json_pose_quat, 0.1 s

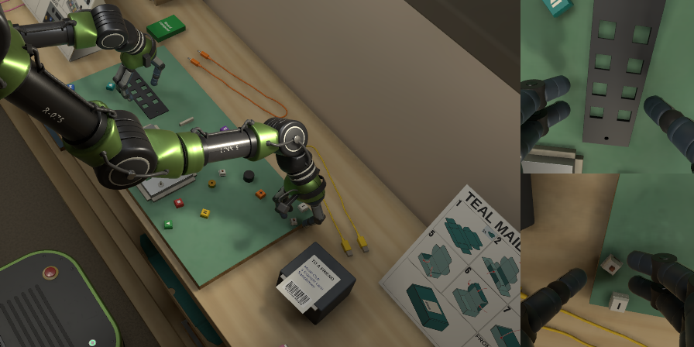R 600 -376 56, 0 0 -100, -32 95 0, 33, tips 0 -26 146, 12 24 147, -12 25 147. L 506 138 60, -1 0 -100, 100 4 -1, 60, tips 0 39 145, 12 -38 146, -12 -38 147. Base. Camera -6 -851 1215, 42 42 -80, 80 -60 10
{"right": {"position": [0.600, -0.376, 0.056], "rotation": [0.001, -0.163, 0.987, 0.000], "gripper": 0.033, "thumb": [0.000, -0.026, 0.146], "index": [0.012, 0.024, 0.147], "middle": [-0.012, 0.025, 0.147]}, "left": {"position": [0.506, 0.138, 0.060], "rotation": [0.003, -0.693, -0.721, 0.005], "gripper": 0.060, "thumb": [0.000, 0.039, 0.145], "index": [0.012, -0.038, 0.146], "middle": [-0.012, -0.038, 0.147]}, "base": [0.000, 0.000, 0.000]}

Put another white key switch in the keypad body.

{"right": {"position": [0.599, -0.376, 0.056]}, "left": {"position": [0.513, 0.151, 0.055], "rotation": [0.000, -0.709, -0.705, 0.000], "gripper": 0.061, "thumb": [0.000, 0.040, 0.145], "middle": [-0.012, -0.039, 0.146]}}
